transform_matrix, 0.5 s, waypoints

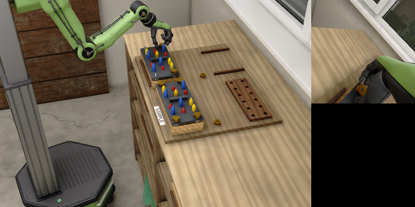R 547 -165 92, 1 -10 -99, 99 13 0, 35, tips 15 22 124, 24 72 126, 7 71 125, -10 40 66. Base. Camera -204 -1736 1060, 33 73 -60, 90 -43 -4
matrix: -0.125 0.992 0.010 0.547 0.987 0.125 -0.104 -0.165 -0.105 -0.004 -0.994 0.092; gripper: 0.035; thumb: 0.015 0.022 0.124; index: 0.024 0.072 0.126; middle: 0.007 0.071 0.125; ring: -0.010 0.040 0.066
base: 0.000 0.000 0.000

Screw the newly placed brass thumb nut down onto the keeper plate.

matrix: -0.358 0.928 0.104 0.545 0.890 0.373 -0.264 -0.164 -0.284 -0.002 -0.959 0.091; index: 0.023 0.072 0.126
